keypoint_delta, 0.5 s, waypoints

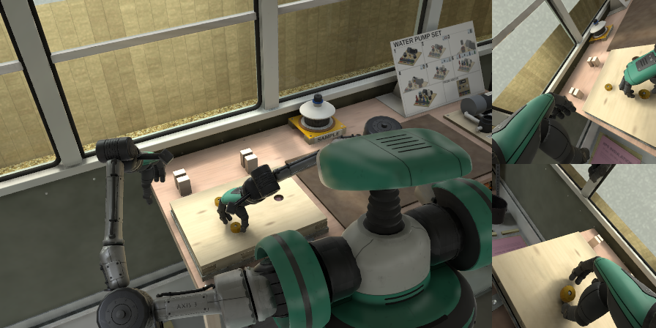R -79 875 884, 0 100 0, -74 0 67, 44, tips 15 17 124, 24 76 126, 6 76 125, -10 41 66, -22 39 59. L -271 721 864, 0 100 0, -16 0 -99, 70, tips 15 -4 124, 21 -89 126, 4 -90 125, -13 -90 122, -28 -92 108. Base. Camera 950, -3 60 80, 100 6 0

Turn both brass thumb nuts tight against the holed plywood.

R500508500514501530484501471t500500501i500500500m500499500r500499500l500500500 L500500500500500496501500505t500501500i500500500m500500500r500500500l500500500 B500500500
